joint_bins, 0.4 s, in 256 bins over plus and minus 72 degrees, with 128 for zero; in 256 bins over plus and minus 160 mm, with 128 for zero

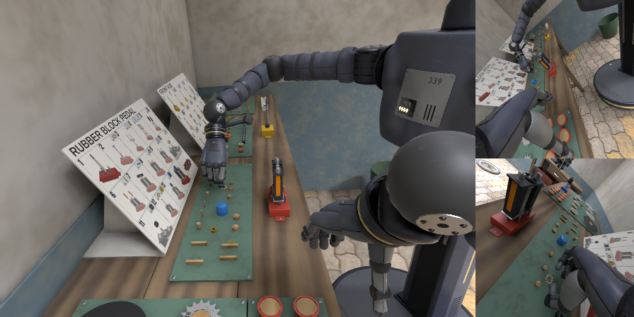R joints 87 55 -103 88 118 -47 -52, 557 -235 23, 0 -1 -100, 34 94 -1, 15, tips 17 25 107, 17 68 108, 7 43 74, -10 40 66, -21 39 59. L joints 53 48 -30 92 99 -103 -59, 496 265 140, 1 0 -100, 11 99 0, 96, tips 15 12 123, 21 -106 124, 4 -106 125, -13 -107 122, -28 -104 102. Torso joints 638. Base. Camera 708 494 447, -24 -87 -42, -95 30 -7

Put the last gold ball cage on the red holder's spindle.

126 127 126 126 130 131 125 42 128 128 128 128 128 128 128 128 128 128 128 128 128 128 128 128 128 128 128 128 128 128 255 128 128 128 128 128 128 128 128 128 128 128 128 128 128 128 129 128 128 128
